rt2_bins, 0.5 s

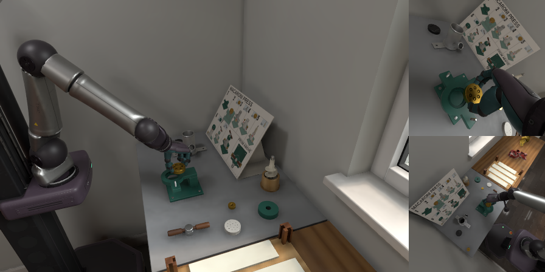R 497 -98 123, 0 -1 -100, 87 49 -1, 46, tips 15 17 124, 23 78 125, 6 78 125, -10 43 56, -22 42 51. Base. Camera 403 -882 700, 22 84 -50, 96 -28 -5

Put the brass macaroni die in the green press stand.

0 117 133 118 129 127 130 171 128 128 128 128 128 128 128 128 128 128 128 128 128 128 128 128 128 128
